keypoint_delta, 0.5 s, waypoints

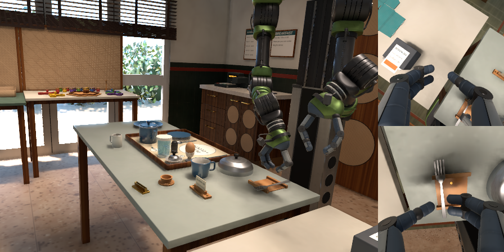R 321 375 983, 0 100 1, -50 -1 86, 20, tips 0 -19 129, 12 18 130, -12 18 130. L 360 217 760, -21 90 -37, -87 0 50, 26, tips 0 22 145, 12 -21 146, -12 -21 147. Base. Camera 448, 1 23 97, 100 -5 0

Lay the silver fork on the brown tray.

R499559504499500498499501498t500500500i500501500m500501500 L500500500497500502504500497t500500500i500499500m500500500 B500500500
